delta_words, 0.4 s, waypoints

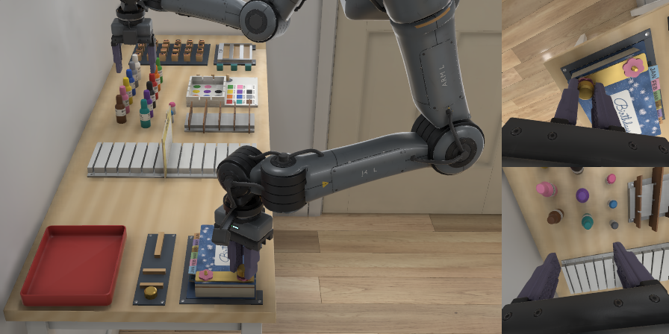R -289 690 1562, 0 100 0, 100 0 -1, 75. L -8 804 927, 0 100 0, -82 0 57, 22. Base. Camera 872, 0 54 84, 100 -1 0

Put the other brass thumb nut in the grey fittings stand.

R right 0 L away 1 ccw 55 close 22 B500500500
